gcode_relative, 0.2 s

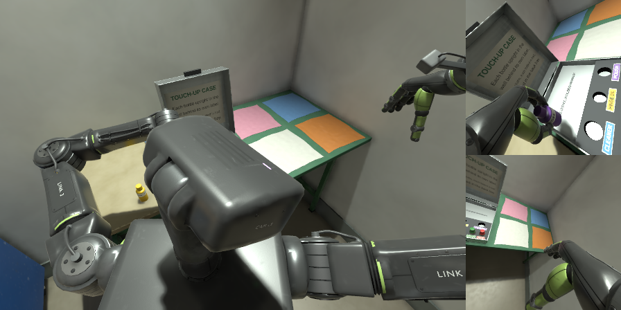R 315 -451 1197, 0 0 -100, 100 0 0, 96, tips 15 -12 123, 21 106 124, 4 106 125, -13 107 122, -28 104 102. L 487 100 947, 0 0 -100, -99 13 0, 28, tips 16 -27 124, 24 -71 125, 6 -68 125, -10 -43 56, -22 -42 51. Base. Camera -129 -58 1497, 73 1 -68, 1 -100 -1

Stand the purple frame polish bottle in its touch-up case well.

T1 G91 G1 X0.1 Y-0.3 Z-0.1
T2 G91 G1 X7.1 Y-38.4 Z-0.3 A-0.1 B0.3 C-2.3 S13.6
